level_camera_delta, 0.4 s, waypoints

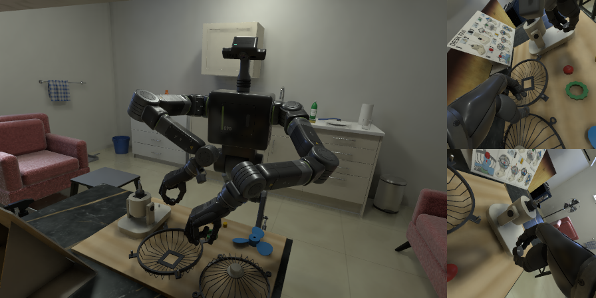R -161 429 774, -10 97 21, -99 -8 -12, 18, tips 15 30 124, 24 63 125, 6 64 125, -10 42 56, -22 41 51. L -29 424 552, 0 100 0, 100 0 -1, 22, tips 15 -28 124, 24 -65 126, 6 -65 125, -10 -40 66, -22 -39 59. Base. Camera 1267, 2 28 96, 100 -6 0

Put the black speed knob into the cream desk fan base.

R446497527496526499486t501510497i499496499m500494498r500499500l500500500 L495504507500500500499t500500500i500500499m500499501r500500500l501500501 B500500500
